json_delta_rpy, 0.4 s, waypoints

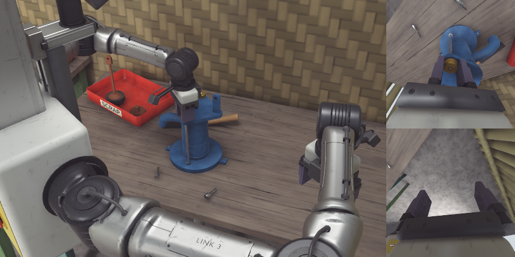R 461 -401 357, 0 0 -100, 0 -100 0, 94. L 511 152 217, 0 0 -100, 26 97 0, 29. Base. Camera -169 -809 1083, 47 63 -62, 79 -62 -4

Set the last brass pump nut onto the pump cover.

{"right": {"position": {"x": 0.1, "y": -0.1, "z": 0.4}}, "left": {"position": {"x": 0.0, "y": 0.1, "z": 0.0}, "rotation": {"roll": 0.0, "pitch": 0.0, "yaw": -36.3}, "grip": 0.47}, "base": {"forward": -0.1, "left": 0.0, "turn_left": 0.0}}
